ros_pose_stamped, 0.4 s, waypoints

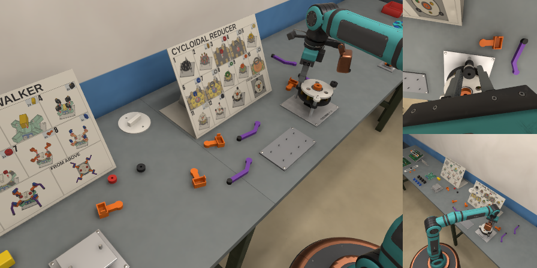R 684 -46 105, -1 0 -100, 65 -76 0, 33. Base. Camera -38 772 741, 63 -36 -69, -43 -90 7
pose: {position: {x: 0.6836, y: -0.0462, z: 0.1052}, orientation: {x: 0.938, y: 0.345, z: -0.005, w: 0.000}}
gripper: {position: 0.0329}
base: {forward: 0.0000, left: 0.0000, turn_left: 0.000}

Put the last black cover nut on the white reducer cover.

pose: {position: {x: 0.6838, y: -0.0457, z: 0.1141}, orientation: {x: 0.939, y: 0.345, z: -0.004, w: 0.001}}
base: {forward: -0.0001, left: 0.0000, turn_left: 0.000}
